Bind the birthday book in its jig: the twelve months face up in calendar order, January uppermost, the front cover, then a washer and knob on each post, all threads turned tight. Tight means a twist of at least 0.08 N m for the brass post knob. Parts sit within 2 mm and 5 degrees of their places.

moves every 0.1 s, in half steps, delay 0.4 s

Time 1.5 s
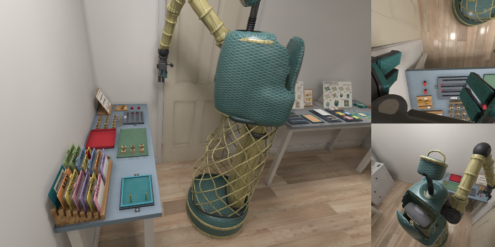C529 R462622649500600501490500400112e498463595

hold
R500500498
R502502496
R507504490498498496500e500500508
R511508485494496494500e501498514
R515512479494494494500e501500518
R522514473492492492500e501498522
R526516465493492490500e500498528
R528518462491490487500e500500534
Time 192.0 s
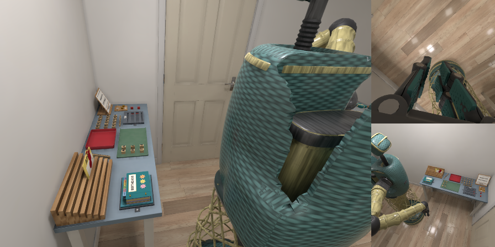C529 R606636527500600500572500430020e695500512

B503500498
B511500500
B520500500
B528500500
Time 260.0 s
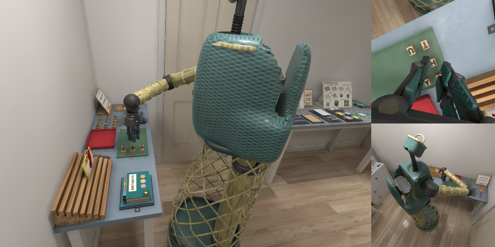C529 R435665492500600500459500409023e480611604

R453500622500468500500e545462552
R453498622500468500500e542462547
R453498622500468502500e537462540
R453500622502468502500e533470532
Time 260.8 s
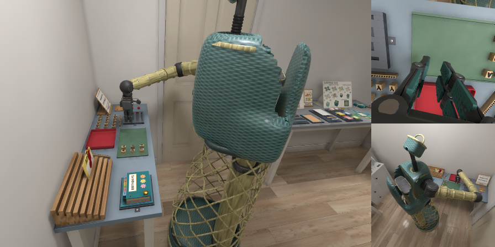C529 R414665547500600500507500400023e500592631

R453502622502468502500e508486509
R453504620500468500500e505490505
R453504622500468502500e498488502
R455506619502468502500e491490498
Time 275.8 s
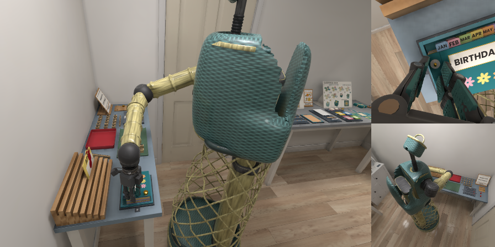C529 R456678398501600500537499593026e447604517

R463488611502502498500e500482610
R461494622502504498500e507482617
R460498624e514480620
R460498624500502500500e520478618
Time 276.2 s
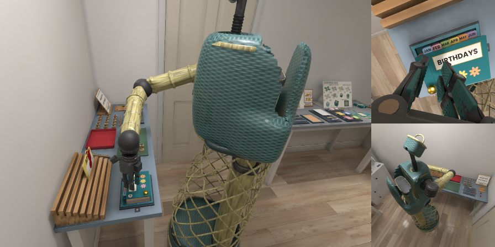C529 R453669408499600500538501592026e445599528

R461498622500502500500e525478615
R460498624502504500500e531478612
R460498624e536476609
R462498624500502500500e542474606
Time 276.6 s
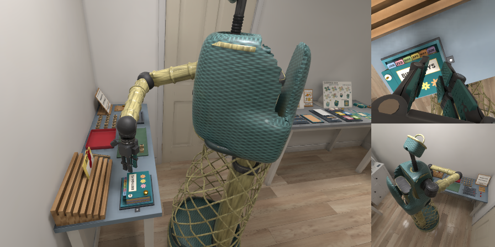C529 R445667433500600500540500592026e446595553

R459498622500502500500e545472601
R460498624502504500500e548474594
R459498622e551476590
R459500622502502500500e554476585
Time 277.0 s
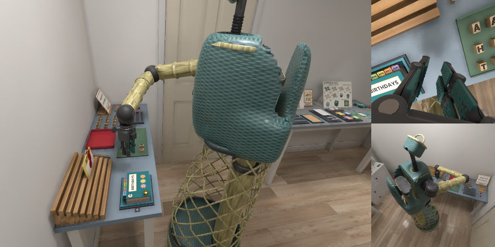C529 R436666461500600500542500591026e453590579

R460500624500502500500e557476580
R461498622500504500500e558476576
R460498624e556478566
R459500622502502500500e555480560
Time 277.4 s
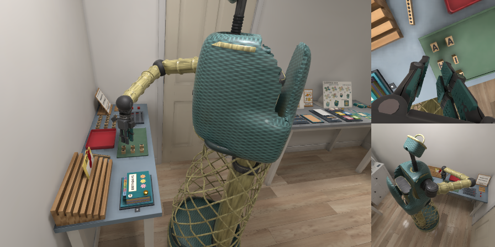C529 R427666488500600500544500590026e464585600

R461500622502502500500e552482553
R459500622500504500500e551482549
R459498622500504502500e550482545
R459498622e544484538
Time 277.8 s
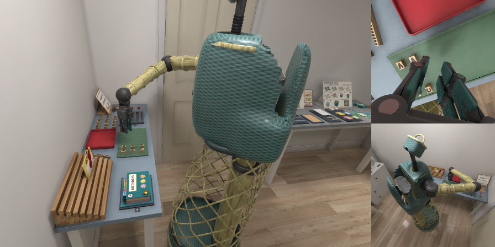C529 R418666515500600500546500589026e477580617

R459500622502502500500e539490531
R459502622502504500500e536492527
R459504622e533492524
R461504622500502500500e526490519
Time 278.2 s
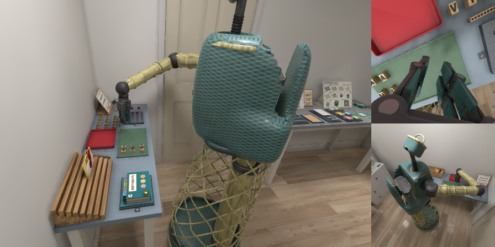C529 R409666542500600500548500588026e488576628

R462502624500504502500e519492514
R461504622e516498511
R459504622502502502500e507500505
R461504622502502500500e504506501
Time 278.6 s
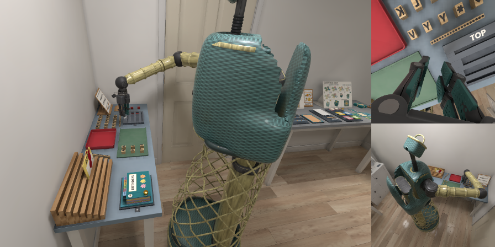C529 R400666570500600500549500587026e496574634

R461504620502504500500e497504496
R461506620e490504492
R460506616502502502500e481506487
R465510607e478512484
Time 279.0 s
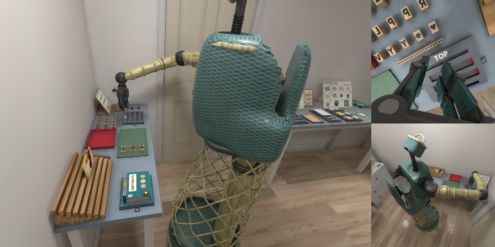C529 R392667597500600500551500586026e500573636

R468516594502502502500e471516479
R472524583e471518475
R475530568e468522472
R479536559e467526468
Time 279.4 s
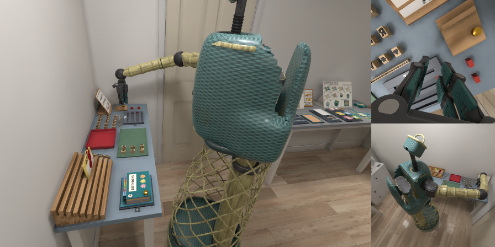C529 R383669624501600499553500585026e497575635

R483538546502502502500e467528468
R485536536
R490532520
R494522509
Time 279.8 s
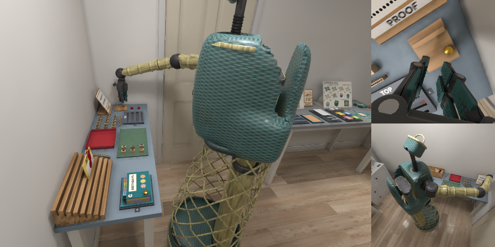C529 R377674643501600499554500584026e491579629

R498514500
R500508498
R500504498
hold
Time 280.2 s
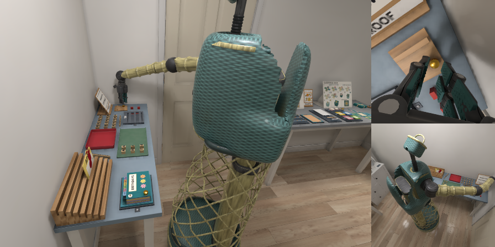C529 R374681652500600499554500584026e484584622

hold
hold
hold
hold
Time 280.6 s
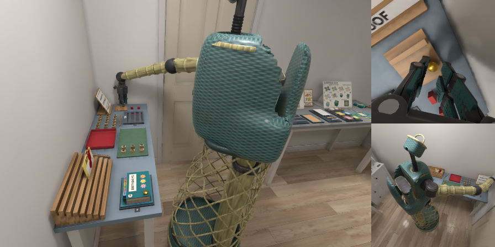C529 R374684653500600500554500584026e483586621

hold
R499498496
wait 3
R500510502
R500520502
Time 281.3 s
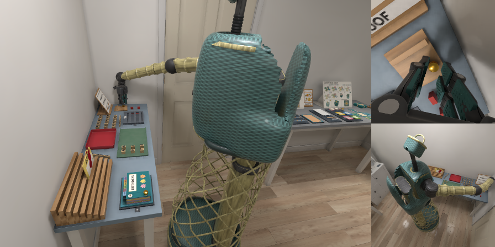C529 R374684652500600500554500584026e483586621

R502524500
R500520500
R500512500
R500506498
hold
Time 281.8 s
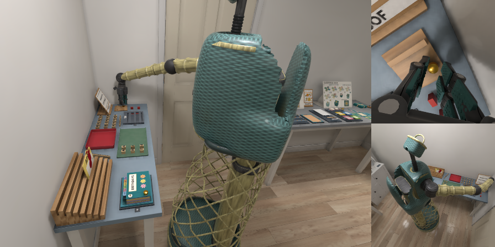C529 R374686653500600500554500584026e482587620

R500500498
R500498500500500500474
hold
hold
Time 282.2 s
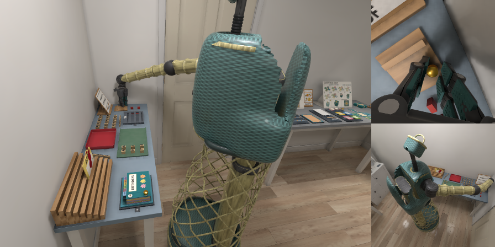C529 R374689653500600500554500584026e481589618

hold
hold
hold
R501490496
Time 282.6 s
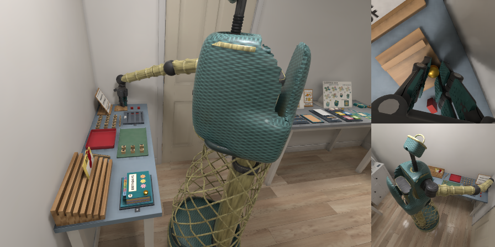C529 R374689653500600500554500584018e481589618

R501476494500498500500
R502454491e519478525
R503436487500496500500e527470533
R505428487500496500500
R505428485498496500500
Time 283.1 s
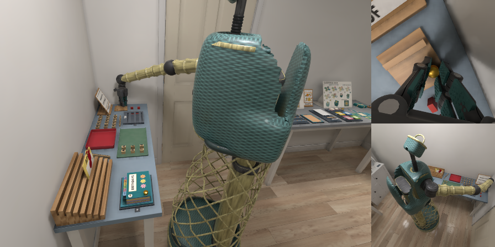C529 R374688652500600500554500584018e481588618

R507432474498494498500
R512440461500490498500
R518452439500486498500e534474528
R527462419500484498500e536482527
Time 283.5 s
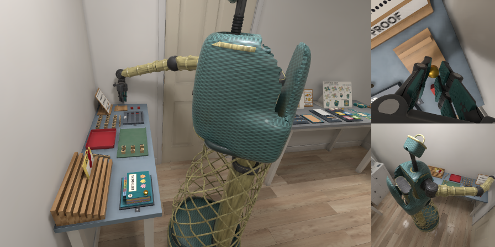C529 R375675650499600501552500586018e487581625

R532478398498480498500e531482524
R533484383498476498500e526486519
R536488376498476498500e521494514
R538490374498476498500e514492509
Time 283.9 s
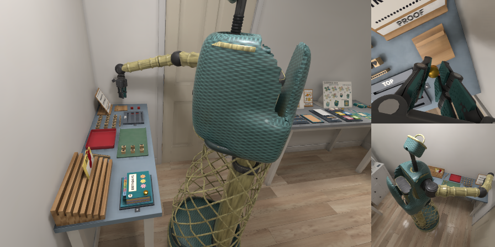C529 R378663640500600501544499590018e493573632

R538492376500476498500e507492505
R538492376500474498500e502496502
R538490374498474498500e491496496
R538490374498476498500e486494493
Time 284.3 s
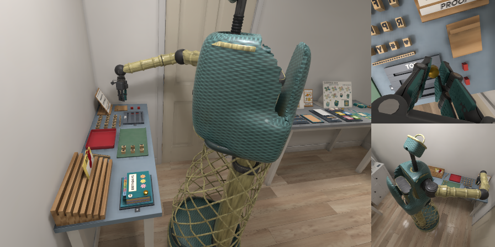C529 R385660615500600501528500596018e500570637

R538490374500476498500e479496488
R538494374500476498500e476504484
R538496374498474498500e472504481
R538496374498474498500e464506475
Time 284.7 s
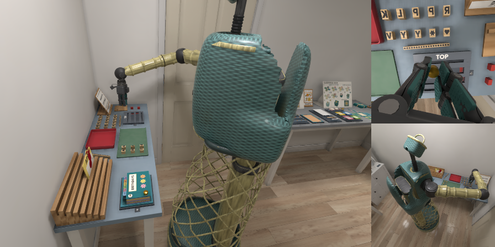C529 R394658588499600501510500599018e500569637

R538498376500476498500e462506473
R538500376500476500500e454508464
R538500376500476500500e451508461
R538498376500476498500e449506457
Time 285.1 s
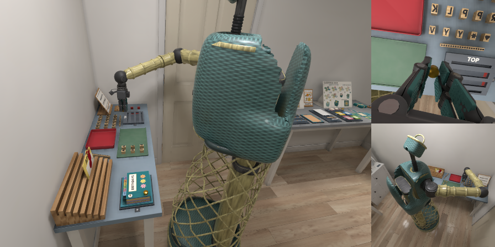C529 R402656561500600500491500600018e495568634

R538500376500474498500e445508452
R537500378498474500500e444508446
R537500378498476500500e443512440
R539500378500476500500e442514434
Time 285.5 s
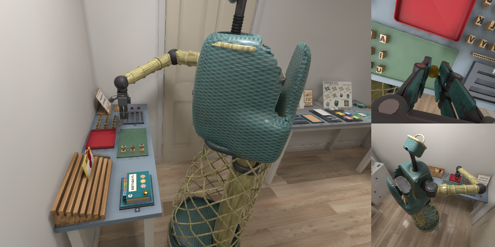C529 R411656534500600501473499596018e485570627

R539500378500476500500e440514426
R539502378500476498500e441514422
R539504378500476498500e442514416
R537502378498476500500e445514409
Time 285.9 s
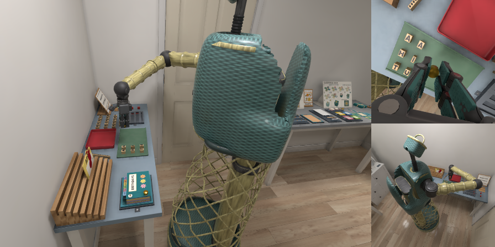C529 R419656507500600500455500589018e473572615

R536502376498476500500e448516406
R538504376500476500500e449514398
R539504378500476500500e454514395
R539504378498476500500e460512394
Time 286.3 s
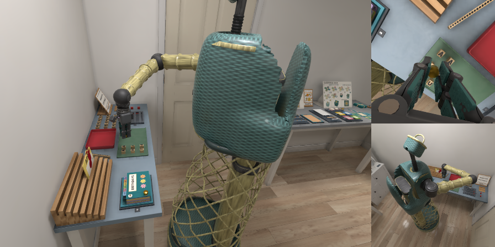C529 R427657481500600501440500580018e460575597

R537504380498476500500e466512391
R539504380500476500500e471516386
R537506380500476500500e477516386
R536508385498478500500e484514389
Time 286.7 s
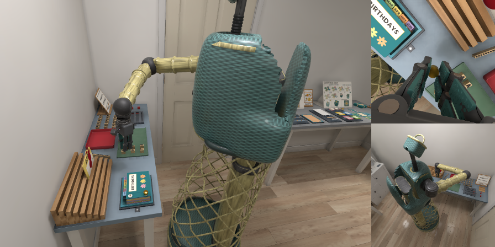C529 R435657454500600501426500567018e448578574

R532510396498480500500e490512398
R530512406498484500500e495514407
R526518419498488500500e500516420
R522522428498492500500e504518430
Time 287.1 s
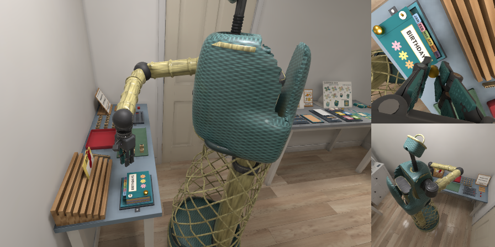C529 R443659427500600501415500553018e442581549

R519524441498494500500e507520442
R516524456e507518454
R509524474e505514473
R503518487e503510485
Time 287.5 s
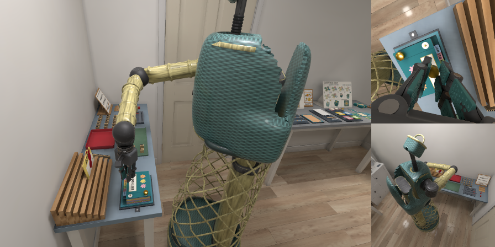C529 R450662407500600501410500543018e440584528

R499512496500498500500e503510495
R500506500
hold
R502502500
